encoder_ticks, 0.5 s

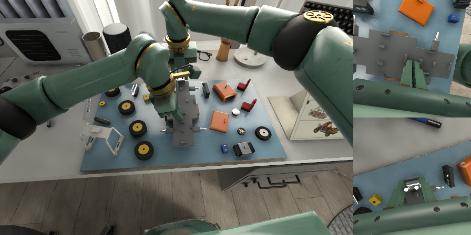R joints 105 11 -96 59 -123 106 23, 649 -97 74, 0 -6 -100, -15 -99 6, 33. L joints 88 12 -77 97 -132 101 -50, 478 -61 70, -6 -31 -95, -98 18 0, 4. Torso joints 180. Base. Head -9 56. Camera 211 -12 459, 55 -9 -83, -16 -99 0
3248,2177,960,2715,643,3250,2306,33,3045,2186,1174,3150,542,3192,1475,4,180,0,0,2048,1942,2685

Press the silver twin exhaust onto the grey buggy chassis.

3232,2189,981,2720,659,3223,2285,23,3046,2186,1174,3150,542,3192,1475,7,180,0,0,2048,1942,2685
